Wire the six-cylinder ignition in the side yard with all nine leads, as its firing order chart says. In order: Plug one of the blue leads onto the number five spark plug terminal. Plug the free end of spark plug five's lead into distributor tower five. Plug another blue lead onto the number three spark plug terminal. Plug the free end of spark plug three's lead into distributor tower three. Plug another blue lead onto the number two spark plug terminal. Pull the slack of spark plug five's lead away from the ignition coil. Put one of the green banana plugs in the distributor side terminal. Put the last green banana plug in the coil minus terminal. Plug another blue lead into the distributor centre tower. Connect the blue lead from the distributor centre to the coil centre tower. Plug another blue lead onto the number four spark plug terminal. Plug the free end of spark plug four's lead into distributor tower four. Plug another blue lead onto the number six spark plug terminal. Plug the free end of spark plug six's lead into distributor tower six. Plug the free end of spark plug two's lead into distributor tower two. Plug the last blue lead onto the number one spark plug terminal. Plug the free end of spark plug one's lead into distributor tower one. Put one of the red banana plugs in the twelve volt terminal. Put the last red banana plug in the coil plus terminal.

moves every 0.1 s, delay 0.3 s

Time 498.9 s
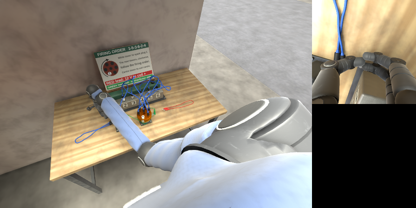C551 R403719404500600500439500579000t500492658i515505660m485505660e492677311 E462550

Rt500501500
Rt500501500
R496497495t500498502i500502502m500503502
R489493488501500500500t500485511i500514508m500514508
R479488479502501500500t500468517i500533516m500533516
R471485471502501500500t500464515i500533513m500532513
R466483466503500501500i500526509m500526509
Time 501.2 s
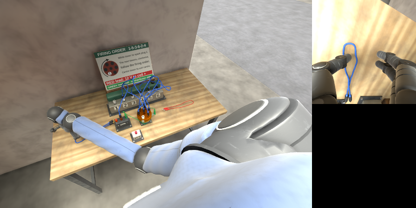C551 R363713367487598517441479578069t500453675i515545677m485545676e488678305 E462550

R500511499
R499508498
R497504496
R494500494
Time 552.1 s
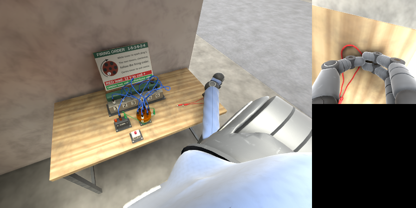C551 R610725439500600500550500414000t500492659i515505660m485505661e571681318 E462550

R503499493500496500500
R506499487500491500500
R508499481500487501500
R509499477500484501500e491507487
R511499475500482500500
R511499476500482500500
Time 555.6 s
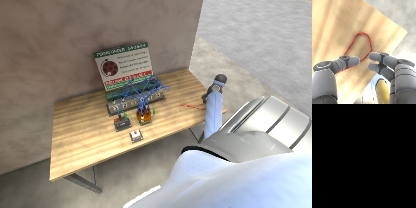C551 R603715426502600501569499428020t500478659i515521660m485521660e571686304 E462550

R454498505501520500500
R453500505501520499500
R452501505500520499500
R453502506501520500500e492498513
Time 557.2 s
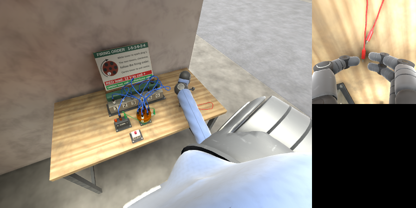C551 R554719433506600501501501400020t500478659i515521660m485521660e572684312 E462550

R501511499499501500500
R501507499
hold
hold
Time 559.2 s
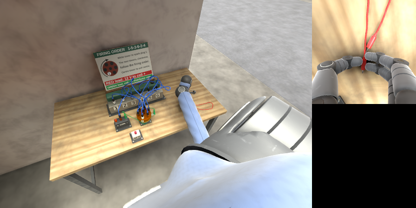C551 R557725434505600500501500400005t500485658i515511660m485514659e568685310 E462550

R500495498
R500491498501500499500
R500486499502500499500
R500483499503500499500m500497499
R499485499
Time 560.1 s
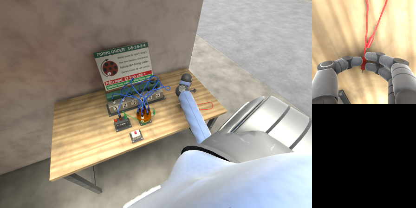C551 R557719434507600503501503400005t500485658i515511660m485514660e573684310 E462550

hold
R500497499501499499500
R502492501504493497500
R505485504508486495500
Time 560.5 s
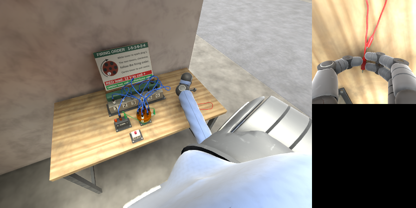C551 R557718434507600503500503400005t500485658i515511660m485514660e573684310 E462550

R506478506511478493500
R506475507514472490500
R504475506515470487500
R501477504515470485500
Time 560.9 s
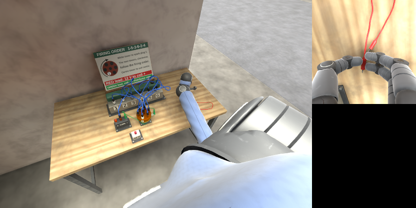C551 R558713436512598515522513403005t500485658i515511660m485514660e576684306 E462550

R499479502515470484500
R497482500515470483500
R493485497516472482500
R490487495516473481500e558480475
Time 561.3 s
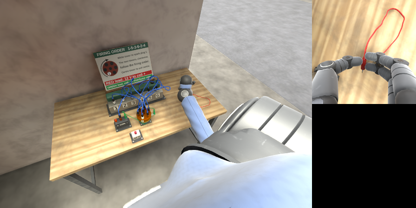C551 R559702440520588544566521428005t500485658i515511660m485514660e584685295 E462550

R486490493516474480500e565471486
R483494490516475480500e546477488
R478497486517477481500e535481490
R474497482518479481500e532480493
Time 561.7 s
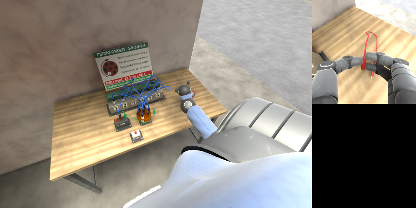C551 R555697439520569570594508466005t500485658i515511660m485514660e610675287 E462550

R472495475518481485500e525484487
R470494469518484491500e519489480
R470493464516487501500e518490476
R471491462512490512500e518488474
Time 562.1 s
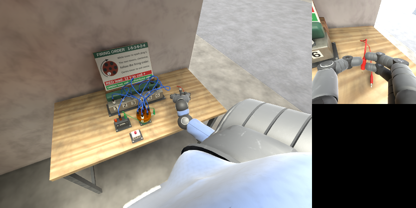C551 R543695432510544589599486496005t500485658i515511660m485514660e622667282 E462550

R472491461507492521500e520485475
R475490462502494527500e522483478
R476490462499494530500e523481481
R475491462497494530500e522480483
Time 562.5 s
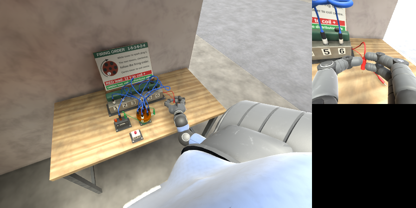C551 R528690415488526596599504511005t500485658i515511660m485514660e629664271 E462550

R473492462496493527500e518483485
R470494462497492523500e513488486
R466495462500491517500e506494488
R463497463503491510500e499500490
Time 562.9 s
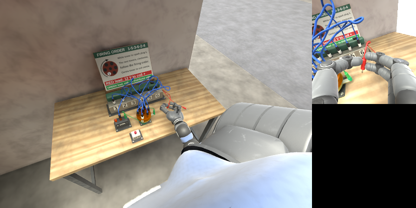C550 R518687400471522593590541518005t500485658i515511660m485514660e636657262 E462550

R460499466506491502500
R458500469509491496500
R457502471512492490500
R457504473515494486500e479516496
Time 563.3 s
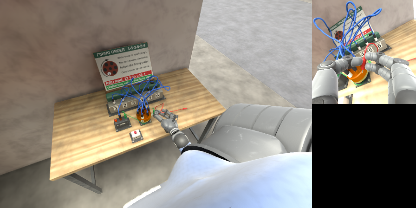C550 R502685384457514589579553531005t500485658i515511660m485514660e634659256 E462550

R457505475516495484500e477517499
R457507476516495483500
R458512478516496483500
R460516481516496484500
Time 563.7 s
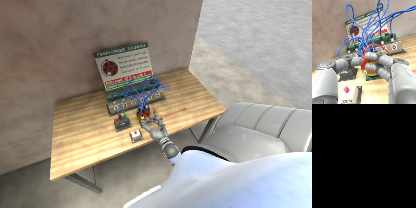C550 R481687371450503586584524548005t500485658i515511660m485514660e624667253 E462550

R470518487511497489500
R482519495506498494500
R492512498503499497500
R497504499
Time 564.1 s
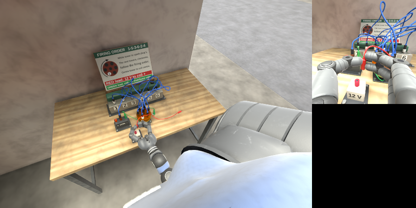C550 R467693365447497585585498553005t500485658i515511660m485514660e612675252 E462550

hold
hold
R500503499
R501507499499500500500
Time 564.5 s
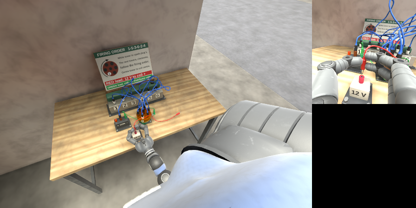C550 R465697364446496584584494553005t500485658i515511660m485514660e610676253 E462550

R500507499
R499504499e501500504
R499502500
R499501500
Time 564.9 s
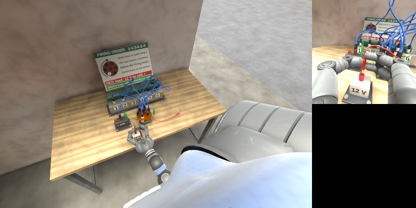C550 R465700364446497584584495554005t500485658i515511660m485514660e610676252 E462550

R499501500
R498501500
R499502500
R500502499
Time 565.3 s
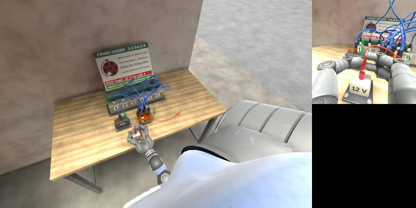C550 R465701365446497584584495554005t500485658i515511660m485514660e609676253 E462550

R500502498
hold
hold
hold
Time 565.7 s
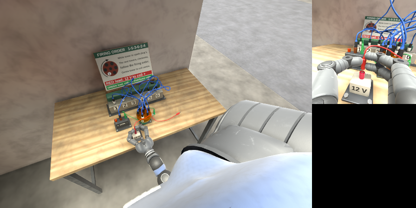C550 R465701365446497584584495554005t500485658i515511660m485514660e609676254 E462550

hold
R499501499
R499502499
hold
Rm500497499
Rt500502499
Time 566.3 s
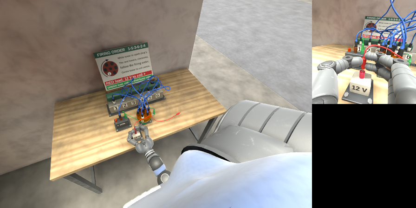C550 R464702365446497584584495554004t500486658i515511660m485514660e609676253 E462550

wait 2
R500501498
R500502498
hold
R499502499t500502499i500498499m500497499
Rt500503499
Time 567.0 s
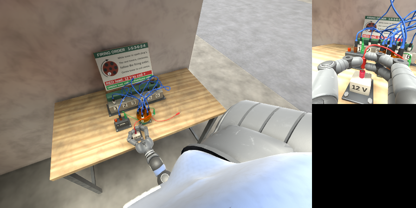C550 R465702365446497584584495554004t500486658i515511660m485513660e609676253 E462550

Ri500497499m500496499
Rt500504498
Ri500496498m500495498
R499500498t500505497i500495498
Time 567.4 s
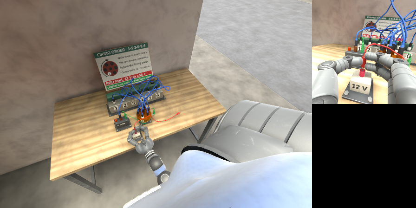C550 R465703365446497584584495554003t500486658i515511660m485513660e609676253 E462550

R499501498t500506497i500495497m500494498
Ri500495497
R500502498t500507496i500495497m500493497
hold
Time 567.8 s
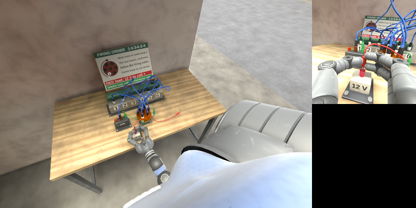C550 R465703365446497584584495554003t500486658i515510660m485513660e609676253 E462550

R499502498t500508496i500494497
hold
Rt500509495i500493496m500492496
hold
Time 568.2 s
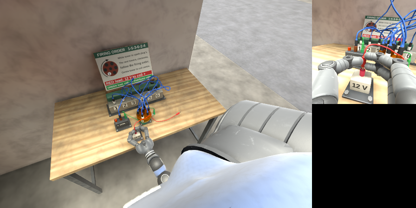C550 R465703365446497584584495554003t500486659i515510660m485512660e609676253 E462550

Rt500510494i500492496m500491496
R500500499t500506496i500496498m500494497
R500499499t500499498i500503499m500501498
Rt500494500i500508500m500505500
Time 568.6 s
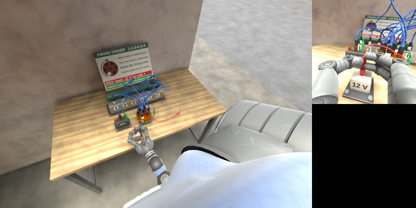C550 R465703364446497584584495554002t500487659i515510660m485513660e609676253 E462550

Rt500493500i500509500m500506500
Ri500508501m500506501
Ri500504500m500503500
Rt500499500i500501500m500501500
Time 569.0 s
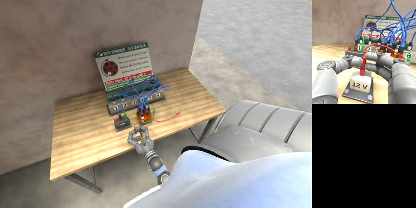C550 R465703364446497584584495554011t500482658i515515659m485516660e609676253 E462550

hold
Rt500501500
R499499499501500499500t500501500
R499496499503500494500
R499493500506500489500
R498490501510500483500
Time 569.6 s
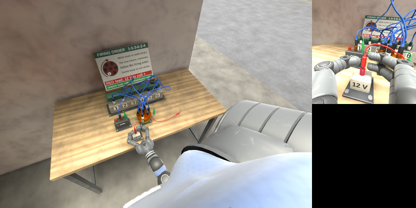C550 R465703364446497584584495554017t500480659i515519660m485519660e609676253 E462550

R497488501512500479500
R497489500510500482500e505499513
R497490499508500487500
R499494499504500492500i500501501
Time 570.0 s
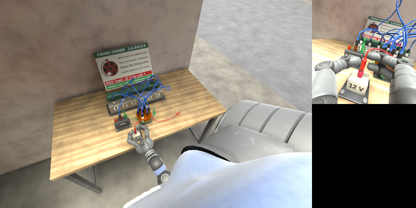C550 R464700365446499584580467551016t500480658i515518660m485519660e610676256 E462550

hold
hold
R499499500
hold
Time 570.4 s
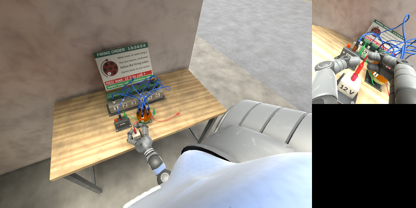C550 R464697364446500584574453548016t500480658i515519660m485519660e611675259 E462550

hold
hold
R499500500
hold
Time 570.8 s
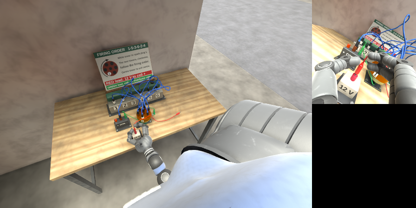C550 R464697365446500584574454548016t500480659i515519660m485519660e611676259 E462550

Ri500499500
hold
hold
Rt500505500i500495500m500495500
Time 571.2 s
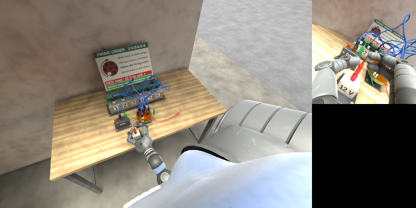C550 R464697365446500584575454548016t500480659i515519660m485519660e611676259 E462550

hold
Ri500495500m500495500
Rt500503500i500494499m500495500
Rt500503500i500494499m500495500
Rt500503500i500494499m500495500
Rt500504500i500493499m500495500
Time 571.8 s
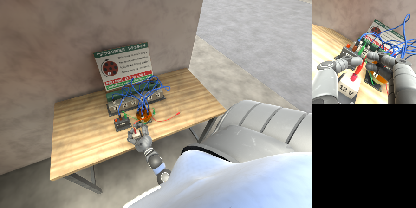C550 R464697365446500584575454548007t500485659i515515661m485514660e611676259 E462550

Rt500504500i500493499m500495500
Rt500504500i500493498m500495500
Rt500505500i500492498m500500499
Rt500504497i500494496m500496497
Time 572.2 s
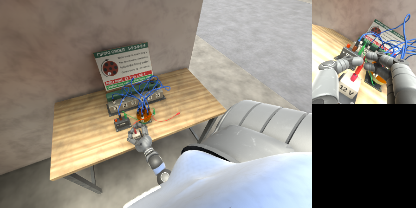C550 R464697365446500584575454548000t500487659i515512662m485509660e611676259 E462550

Rt500512492i500487492m500488493
Rt500518486i500482487m500482489
Rt500520485i500482487m500481488
Ri500483488m500482489
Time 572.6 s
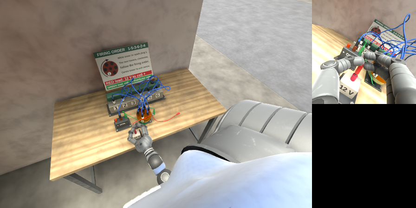C550 R464697365446500584575454548000t500490659i515508662m485509661e611676259 E462550

hold
hold
hold
Ri500482488
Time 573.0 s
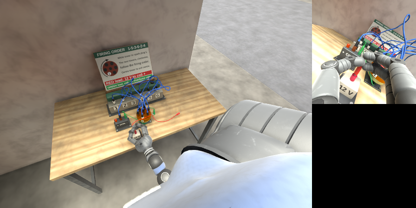C550 R464697365446500584574453548000t500492658i515506660m485505659e611676259 E462550

R498501498
R499504498
R499507498
R498509498
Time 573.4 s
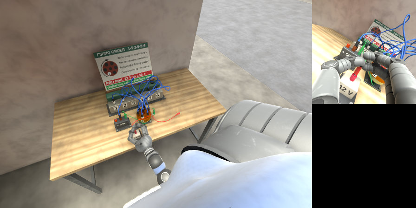C550 R464697365446500584574453548000t500492658i515506660m485505659e611676259 E462550

R498511499
R498512499
R497510499
R498511499
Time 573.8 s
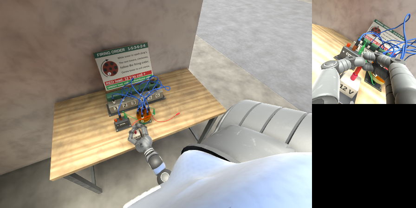C550 R463699366446500584574453548000t500492658i515507660m485505659e610676259 E462550

R498511499500500500500
hold
hold
R499505500t500515488i500484490m500484491
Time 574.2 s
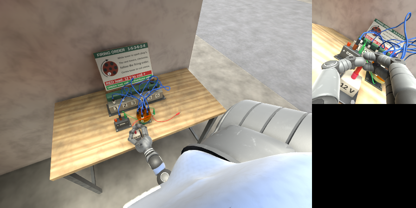C550 R463700366446500584574453548000t500493658i515507660m485506659e610676260 E462550

R499500500t500505495i500494495m500495496
R499500500t500492500i500507499m500508500
R499500500t500487501i500512500m500513501
Rt500486503i500514501m500513502
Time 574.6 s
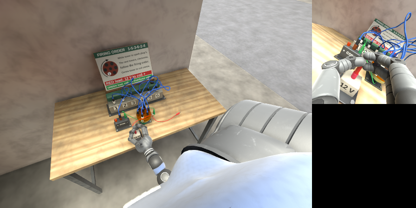C550 R464699366446501584574453548000t500493658i515507660m485506659e611676260 E462550

R500500499500500501500t500488502m500509501
R500501499496500506500t500495500i500503500m500503500
R500504499492500513500t500500499
R500506498489501519500t500503500m500499500e497500493
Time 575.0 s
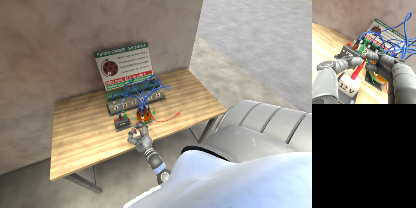C550 R464699365446500584574453548015t500480659i515518660m485518660e611676259 E462550

R500508498486501522500i500499500e497501491
R500507499487500520500
R500505499491500515500
R500502498495500508500
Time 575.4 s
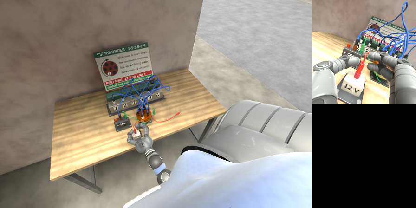C550 R464702365446500584583483553017t500479659i515519660m485519660e609676255 E462550

R500501498
hold
hold
Rt500504500i500496500m500496500
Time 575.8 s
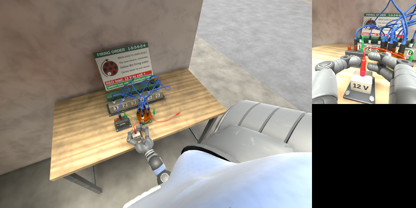C550 R464704365446500584584500554016t500480659i515519660m485519660e609677253 E462550

Ri500495500m500495500
Rt500504500i500495500m500495500
Rt500499500i500495500m500495500
Ri500495500m500500499
Ri500495500m500500499
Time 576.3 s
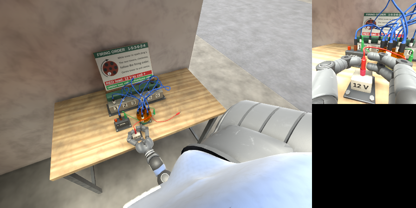C550 R464704365446500584584500554009t500483659i515515660m485515660e609677253 E462550

Ri500495500
Ri500495500
Ri500495500
Ri500494499
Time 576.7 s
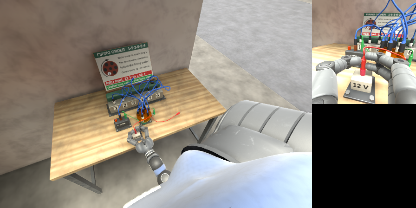C550 R464704365446500584584500554009t500481659i515510660m485515660e609676253 E462550

Rt500505498i500497498m500498499
Rt500513493i500491494m500491496
Rt500521487i500485489m500485492
Rt500522486i500483489m500483491
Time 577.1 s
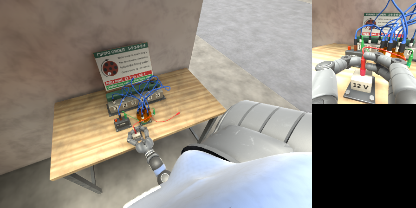C550 R465704365446500584584500554007t500481659i515507661m485515660e609676253 E462550

hold
hold
Ri500485490m500483491
R500500500
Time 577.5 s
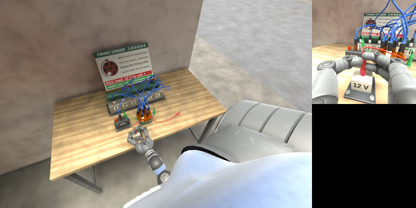C550 R464704365446500584584500554000t500486657i515504659m485513659e609677253 E462550

R500502500t500520487
Rm500483491
hold
hold
